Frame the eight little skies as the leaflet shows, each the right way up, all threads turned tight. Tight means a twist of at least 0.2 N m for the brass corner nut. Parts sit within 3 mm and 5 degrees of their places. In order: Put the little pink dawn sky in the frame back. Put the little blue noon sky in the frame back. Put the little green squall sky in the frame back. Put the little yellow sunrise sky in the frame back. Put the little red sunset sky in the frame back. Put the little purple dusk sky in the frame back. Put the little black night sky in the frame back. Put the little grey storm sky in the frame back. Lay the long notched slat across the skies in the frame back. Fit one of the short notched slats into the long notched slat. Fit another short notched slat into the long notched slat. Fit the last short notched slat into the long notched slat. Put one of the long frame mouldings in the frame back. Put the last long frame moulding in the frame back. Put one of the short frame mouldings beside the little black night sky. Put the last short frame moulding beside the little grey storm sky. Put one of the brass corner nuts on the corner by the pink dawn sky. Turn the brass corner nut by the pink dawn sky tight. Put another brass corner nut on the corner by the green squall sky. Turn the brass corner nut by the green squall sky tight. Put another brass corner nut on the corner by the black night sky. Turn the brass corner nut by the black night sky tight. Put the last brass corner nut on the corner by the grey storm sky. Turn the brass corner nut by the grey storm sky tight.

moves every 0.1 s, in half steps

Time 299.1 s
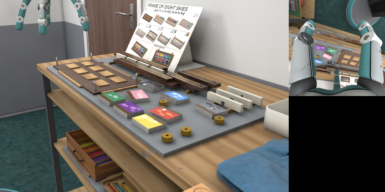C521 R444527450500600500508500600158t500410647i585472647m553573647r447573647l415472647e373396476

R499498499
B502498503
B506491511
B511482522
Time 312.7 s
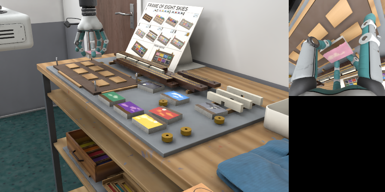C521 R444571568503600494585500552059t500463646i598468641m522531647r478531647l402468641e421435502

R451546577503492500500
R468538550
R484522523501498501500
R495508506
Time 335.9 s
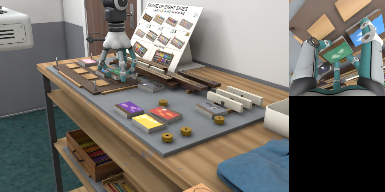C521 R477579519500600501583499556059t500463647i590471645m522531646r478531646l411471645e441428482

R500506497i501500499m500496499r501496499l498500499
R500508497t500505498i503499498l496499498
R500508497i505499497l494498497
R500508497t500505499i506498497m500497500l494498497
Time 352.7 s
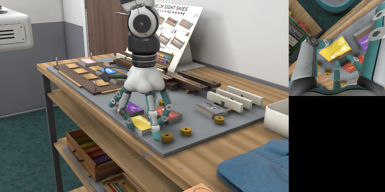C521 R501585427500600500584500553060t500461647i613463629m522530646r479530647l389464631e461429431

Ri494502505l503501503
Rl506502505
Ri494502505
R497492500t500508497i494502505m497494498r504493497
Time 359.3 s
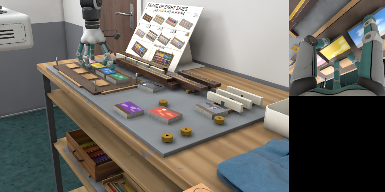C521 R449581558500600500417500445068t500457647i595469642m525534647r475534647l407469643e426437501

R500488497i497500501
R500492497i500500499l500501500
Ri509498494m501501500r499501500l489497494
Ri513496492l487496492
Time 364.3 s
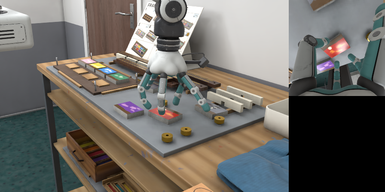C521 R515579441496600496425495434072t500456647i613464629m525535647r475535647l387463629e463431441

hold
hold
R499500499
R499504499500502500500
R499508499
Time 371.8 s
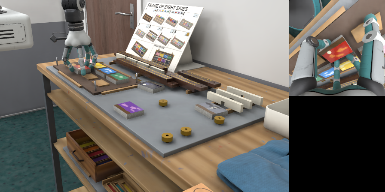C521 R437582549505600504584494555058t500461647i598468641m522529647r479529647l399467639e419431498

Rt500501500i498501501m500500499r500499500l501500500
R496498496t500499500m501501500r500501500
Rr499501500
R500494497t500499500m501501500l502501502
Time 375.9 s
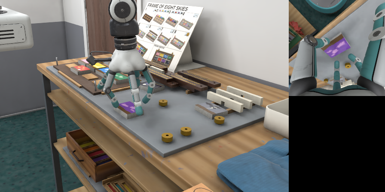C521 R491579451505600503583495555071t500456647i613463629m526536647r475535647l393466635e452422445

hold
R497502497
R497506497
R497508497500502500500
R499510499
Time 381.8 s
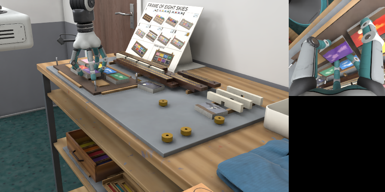C521 R450581529505600503583495555059t500462647i591470644m522530646r479530647l403468642e427425489

R500508497i506498497l493498495
R498508496t500503499i502499499m500498499r500497499l497499498
R497506494t500501500i497501502m500499500r501500500l502500501
R496502496t500499500i496501502m500501500r500501500
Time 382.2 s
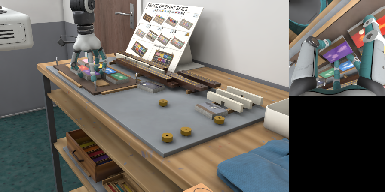C521 R449582529504600504583495555060t500461647i596469642m522530646r478530647l400467640e427426490

R499498499499500499500m501501500l503501502
R500498497t500499500i496500502m501501500r499501500l502501501
Rt500499500m501501500r499501500l502501502
Rt500498500i498500501m502502500r497503500l500500501
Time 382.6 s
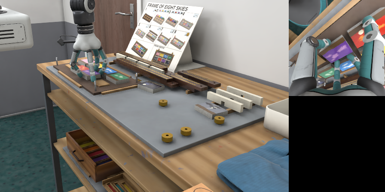C521 R449582529504600504583495555062t500460647i595469642m523532646r478531647l403469642e427426490

Rl501500501
Rm501501500l498499499
R497500494i497500502r498503500
R495500493r498503500
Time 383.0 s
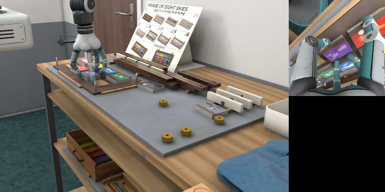C521 R449582529504600504583495555066t500458647i595470642m524533646r476533647l403468642e427426490

Ri496500502
hold
R498498496i496499501
R498494496i496498502
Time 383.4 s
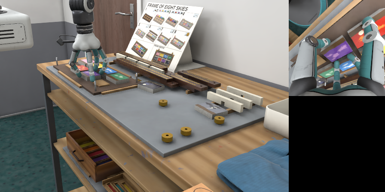C521 R449581529504600504583495555068t500458647i593470643m524533646r475534647l403468642e427426489

R498490496i496498502r501500500
R498488496499500499500r501499500
R500490497i506499497l495498496
Rt500501499i512498493l494498496
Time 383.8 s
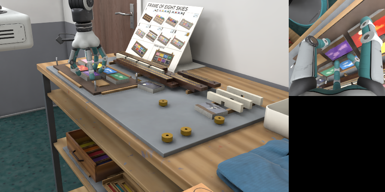C521 R449580528504600503583495555067t500458647i593468643m524533646r476534647l402468641e426425488

Ri517496489l489497492
Ri515496489l491497493
Rl494498495
R501492499i506498494l492498493
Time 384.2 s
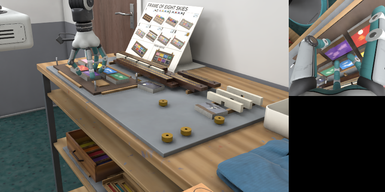C521 R449579529504600503583495555066t500459646i609464632m524533646r476534647l395466636e426425488

R508484500i504499497l492498493
R529470504500502500500t500502500m498499500r502497500
R559456513500504500500t500506500m496496500r504494500l495498495
R589456522501504499500t500509500m495493500r505492500
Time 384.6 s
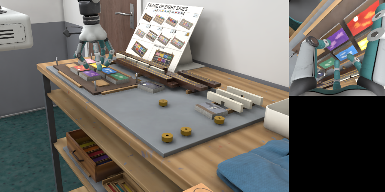C521 R458572531505600503584495554059t500463646i613463629m522531646r478530647l390464632e427422485

R610472528500502497500t500511500m494491500r506491500
R620488531t500501500m499499500r501498500
R625494533500498497500t500502499i497501503m498498499r502497499l499500499
R617500529t500501500i500500499m499499500r501498500l497499497
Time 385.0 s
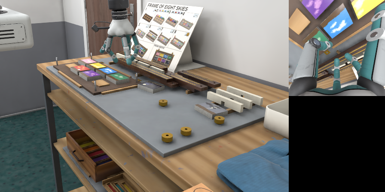C521 R484570538506600503584494554047t500468646i612464630m519526646r482525646l391465633e437428485

R603510524500498497500t500504500m498497500r502497500
R577518516t500503501m498497501
R546520509t500499500m501500500r501499500
R519514503t500502499i502499498m499498499r502497499l498499498
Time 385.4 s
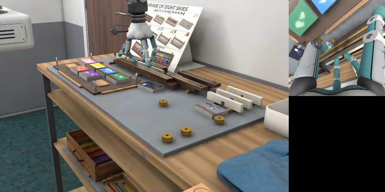C521 R498574542506600502584494555042t500471646i609465633m518524646r483523647l391464632e446437488

R506506500t500501500i504499496m499499500r501500500l497499497
Rt500503499i503499497m498498499r502498499l498499498
Rt500502500i501500499l500500499
Rt500502499i499500500l501500501
R499500499503498500500t500504499i499500501m498497499r502497499l501501501
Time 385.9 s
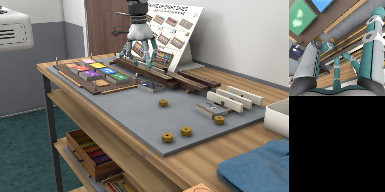C521 R499575542507600502583493555037t500474646i607465635m516522645r485521646l393465634e447438489

R499504499t500507497i498500501m496495498r503495498l502501502
R500506497501500501500i497501502m496495498l504502503
R499508499501500501500t500496502i505499496m502502502r497503502l495498495
R499510499i509497493l494498495
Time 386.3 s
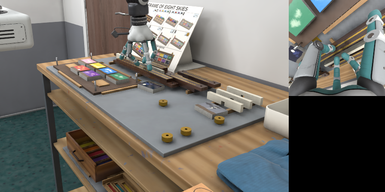C521 R499576542506600504583493555027t500479643i604466636m513518644r487517644l395466636e447439489

R499510499l492497493
R500508497t500497501
R500508497r500501500
R500510497
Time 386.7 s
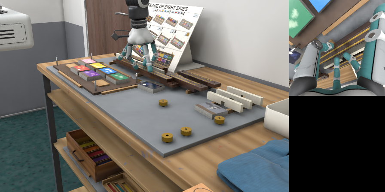C521 R499579542506600504583493555039t500472646i611464630m516522647r484522647l387463629e448440490

R500508497
R498504496
hold
hold
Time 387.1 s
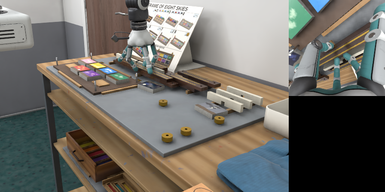C521 R499580542506600504583493555039t500472646i612464630m516522647r484522647l387463629e449441490

Rt500503500m498498500r502497500
Rt500505500m497496500r503496500
Rr503496500
Rt500505500m497496500r503495500
Rt500502499m499498499r501498499
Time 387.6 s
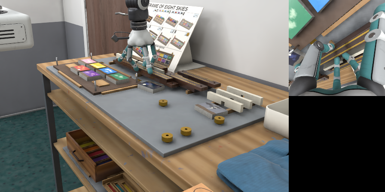C521 R499580542506600504583493555032t500476647i612464630m514519647r486519648l387463629e449441490

Rt500507497i499500500m497495497r504495497l502501502
Rt500511494i496501503m494492495r506491494l505502505
Rt500513493i494502506m493490494r507490494l507502506
Rt500513493i494502505r506490494l507502506
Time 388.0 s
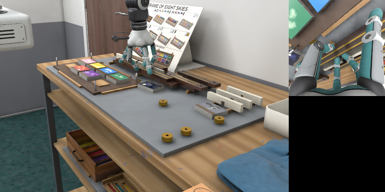C521 R499580542506600504583493555029t500477646i605465636m512518646r488518646l392465634e449441490

Ri496502503l506502505
Ri496502503m495490496r505490495l506502505
Ri496502503m496490496l506502505
Ri495502503
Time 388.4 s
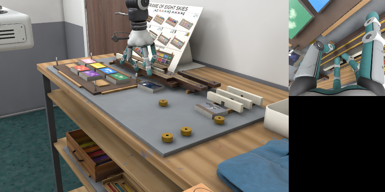C521 R499580542506600504583493555028t500477646i601468639m512518646r488518646l399467639e449441490

hold
hold
R497494500i496501502m496490495r504489495
R494490503i495501502
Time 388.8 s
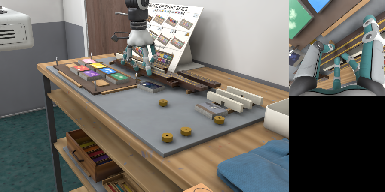C521 R498580542506600504583493555028t500477646i596469642m512518646r488518646l400467640e449441490

R491490510
R485492516i495501502
R476494524
R467496533
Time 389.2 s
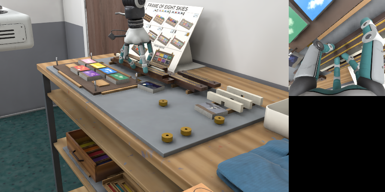C521 R494579547506600504583493555028t500477646i590470644m512518646r488518646l400467640e446440492

R464496540
R461496543i499501501m497490495r503489495
R461496543
R462498541
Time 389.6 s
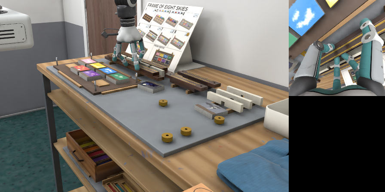C521 R486579557506600504583493555028t500477646i590471645m512518646r487517646l400467640e442442497

R466498537
R472498531
R480500519m498490496r503490496
R486502512
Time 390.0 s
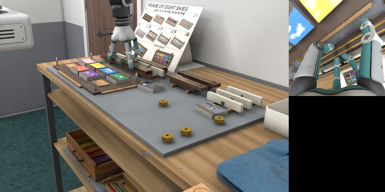C521 R481579563506600504583493555028t500477646i589471645m512518646r487517646l400467640e439443500

R493502505
Rt500512494m498492496r502491496
R500498497t500505498m499496499r501496499
Rt500499500m500501500r500500499
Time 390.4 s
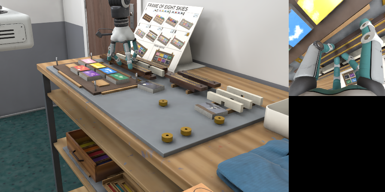C521 R480580564506600504583493555029t500476647i589471645m512518646r487518647l400467640e439444501

Rr500501500
Rm501501500r499501500
Rt500500499
Rt500498500m502501500r498502500
Rt500496500m502502500r497503500
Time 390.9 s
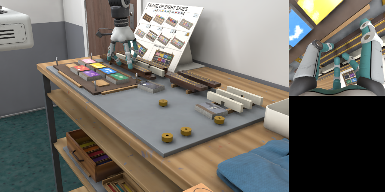C521 R480580564506600504583493555034t500474646i589471645m514520646r486520647l400467640e439444501

R500498497t500497500
Rt500499500i508497496m502502500l496499497
Ri513496492m502502500l493498494
Ri516495490r499501500l490497492
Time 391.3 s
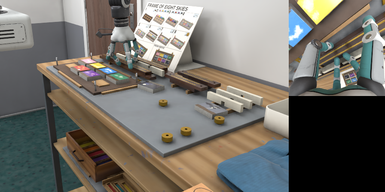C521 R480580564506600504583493555039t500472647i597468641m516522646r484522647l397466637e439444501

Ri515495489l492497493
R500494497i511496492l493498494
R500490497i508497494
R500486497l497499497
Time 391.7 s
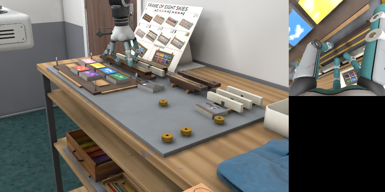C521 R480579564506600504583493555040t500472647i612464630m516523646r483523647l389464631e439444500

R500486497
R499490499i502500498
Ri502499498
hold
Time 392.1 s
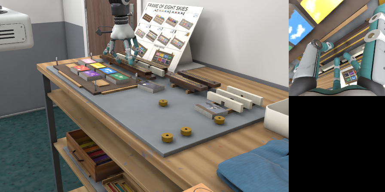C521 R480578564506600504583493555040t500472647i611464631m516523646r483523647l388463629e438443500

hold
R501488493500506500500i501500499
R502476489500516500500t500498500m501502500r499501500
R507462477500536500500t500495500m503504500r497504500
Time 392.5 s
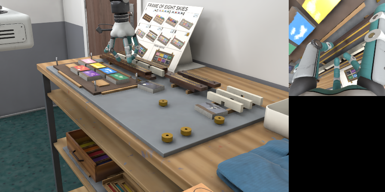C521 R481575562506600503588493548042t500471647i611464631m517523646r483523647l388463629e438441499

R515458463500560500500t500491500i502500498m505507500r495507500
R524472444501580501500t500490500m507509500r494509500
R529488429501592501500t500489500i503499497m507510500r493510500
R533496419500598500500
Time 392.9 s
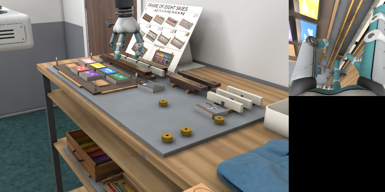C521 R486570550507600500599493488065t500459647i611464631m524533646r476533647l388463629e439435493

R536498413500600500500m503504500
R537498412500602500500
R537498412499604501500
R537498412501604501500
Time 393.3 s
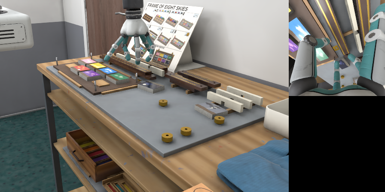C521 R494570531504600496563494422072t500456647i612464630m526535646r474536647l388463629e443432485

R537498412500604500500
R536498411500606500500
R536500413500606500500
R534506415500606500500
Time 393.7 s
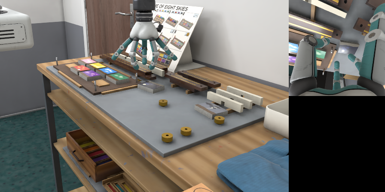C521 R502570512499600495489495401072t500456647i612464630m526535646r474536647l388463629e449430477

R532514424500604500500
R524530438500594500500
R518542454500578500500
R512536473499550499500
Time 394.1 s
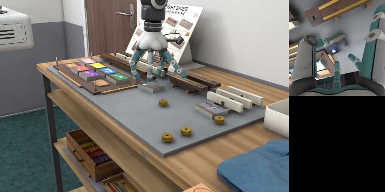C521 R507577500496600497431495428072t500456647i612464630m526535646r474536647l388463629e456433471

R505522486499524499500
R500508494500510500500
hold
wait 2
R499500499
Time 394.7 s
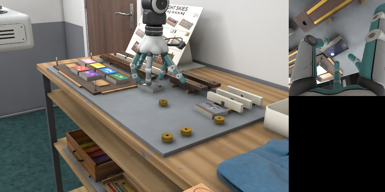C521 R508579500496600497426495433072t500456647i612464630m526535646r474536647l388463629e457435471

R499506499
R499510499
R499510499
R499510499
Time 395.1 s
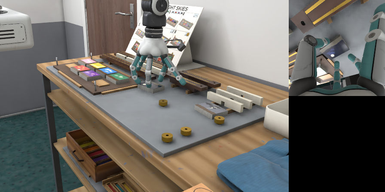C521 R507581500496600497426495433072t500456647i612464630m526535646r474536647l388463629e458436472

R500510497
R500510497
R500508497
R499508499
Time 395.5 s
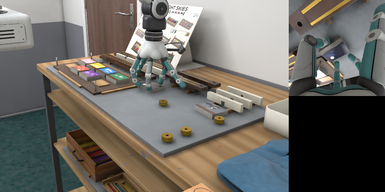C521 R508584500496600497426495433072t500456647i612464630m526535646r474536647l388463629e459437472

R499506499
hold
hold
Rt500503500i501500499m499498500r501498500
Rt500505500m497496500r503496500
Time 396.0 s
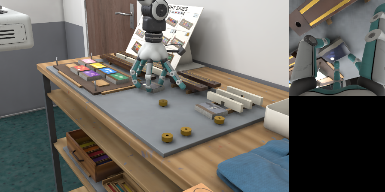C521 R507585500496600497426495433071t500457647i612464630m526535646r474536647l388463629e460438473

Rt500505500
Rt500505500m497496500r503496500
Rt500505500i502499498m497496500r503496500
Rt500501500m497496500r503496500
Rt500502499i501499498m499498499r501498499l500500501
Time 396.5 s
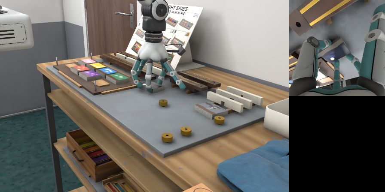C521 R507585500496600497426495433061t500462647i612464630m522531647r478531647l388463629e460438473

Rt500504498i498500501m499498499r501498499l503501503
Rt500506498i497501503m499498499r501498499l506502505
Ri498501502m499497499r501497499l505502505
Rt500505499
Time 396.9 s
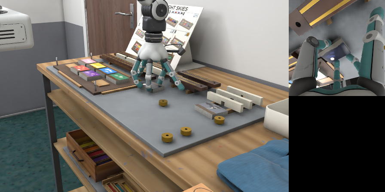C521 R507585500496600497426495433060t500462646i607465634m522531647r478531647l394466635e460438473

hold
Ri499500501l499500499
Rt500507498m498495499r502495499
R500490497t500509497i496501503m497493498r503493498l502501502
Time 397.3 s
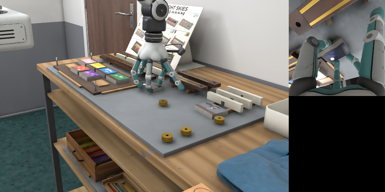C521 R507585500496600497426495433059t500463647i607465635m522531646r478531646l395466637e460438473

R499476499500498500500i495502504l503501502
R496450499500488500500t500509497i495502504l503501502
R492432500501472499500i495502504l503501502
R483432501500446500500l505501503
